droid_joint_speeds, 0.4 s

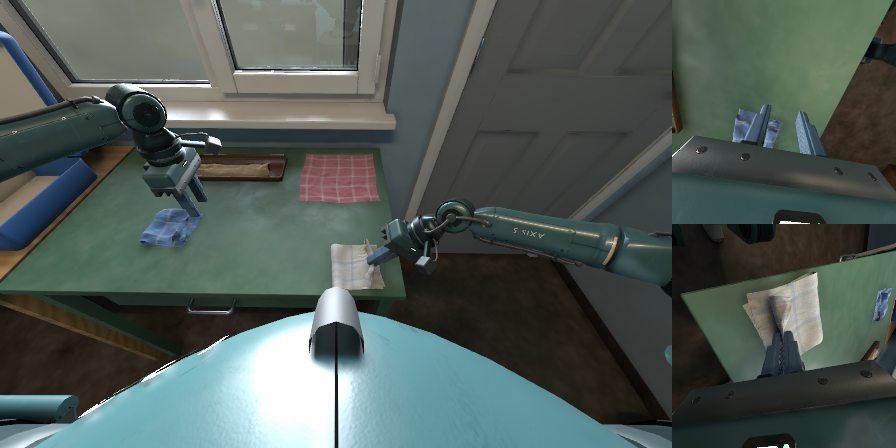R joints 61 51 -88 105 -82 45 40, 409 -90 778, -1 65 -76, -1 76 65, 4. L joints 87 57 -90 95 89 -88 -52, 484 310 891, -1 -1 -100, -100 -2 1, 36. Torso joints 345. Base. Head 0 50. Camera 107 0 1269, 65 0 -76, 0 -100 0

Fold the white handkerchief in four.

[0.00, 0.01, 0.00, 0.01, 0.00, 0.00, 0.00, 0.84, 0.00, 0.00, 0.00, 0.00, 0.00, 0.00, 0.00, 0.67, 0.000, 0.000, 0.000, 0.000, 0.00, 0.00]
